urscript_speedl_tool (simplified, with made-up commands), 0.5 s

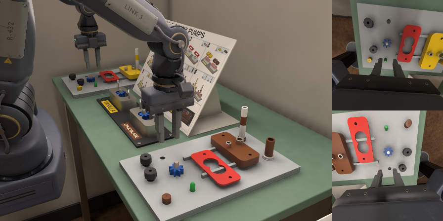R 1 365 646, 0 100 0, -88 0 -47, 30. L -292 358 1199, 0 100 0, 89 0 47, 30. Base. Camera 439, 0 42 91, 100 1 0

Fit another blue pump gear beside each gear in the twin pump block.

right: speedl(in_tool([0.087, 0.013, 0.036, 0.00, 0.00, 0.00]), a=5)
right: rq_move(186)
left: speedl(in_tool([0.074, -0.012, 0.051, 0.00, 0.00, 0.00]), a=5)
left: rq_move(186)
set_base([0.000, 0.000, 0.000])
